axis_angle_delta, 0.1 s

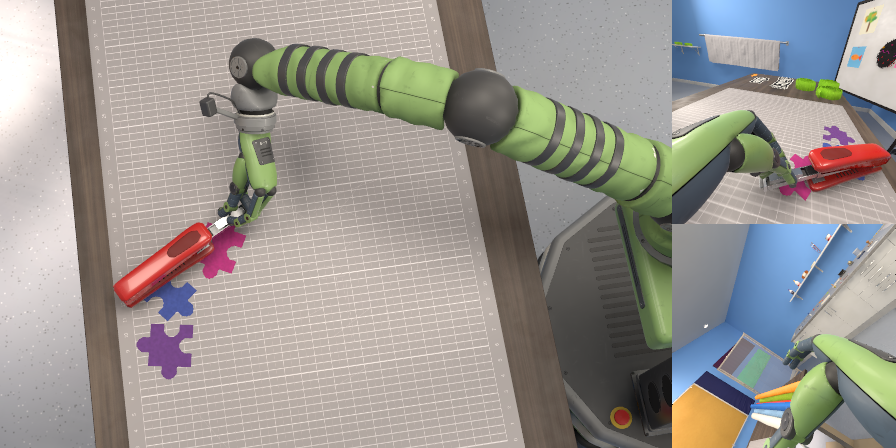R 512 -25 305, 2 100 -1, 100 -2 5, 118, tips 15 -28 141, 23 110 144, 6 110 144. L 167 932 55, -35 50 -80, 88 46 -10, 0, tips 16 -34 146, 15 -53 144, 7 -34 74. Camera -386 889 1775, 28 -7 -96, -15 -99 3

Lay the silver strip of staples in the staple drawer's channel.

right position: 0.0 0.0 0.0; rotation: 0.69 -0.72 0.02 0.1
left position: -0.2 0.0 -0.1; thumb: -0.1 -0.3 0.0; index: 0.0 0.3 -0.1; middle: 0.1 0.0 -0.1
